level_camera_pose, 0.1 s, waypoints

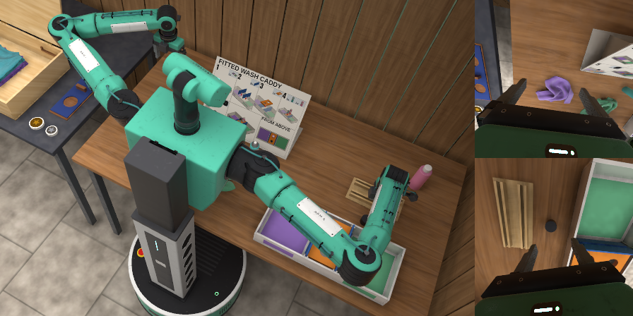R 587 1423 737, -2 100 0, -18 -1 -98, 70. L -187 1287 1298, -1 100 -1, 88 0 -47, 110. Base. Camera 1562, 5 84 55, 100 -6 0
R647856434498600500482499402070 L453822574499600499588500453110 B500500500

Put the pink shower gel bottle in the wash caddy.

R661853444499600500493500400074 L453822574500600500589500454110 B501500500
